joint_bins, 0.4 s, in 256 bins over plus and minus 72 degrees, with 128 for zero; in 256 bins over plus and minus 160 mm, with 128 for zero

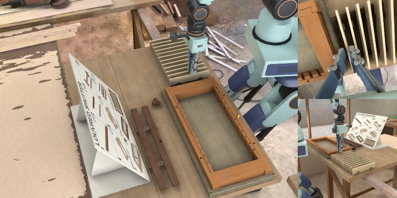R joints -9 19 1 139 -1 22 -4, 341 52 70, 0 0 -100, 25 -97 0, 12. Torso joints 338. Camera 548 1135 1056, -2 -69 -73, -100 5 -2

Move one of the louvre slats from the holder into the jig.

128 133 128 128 128 123 128 23 128
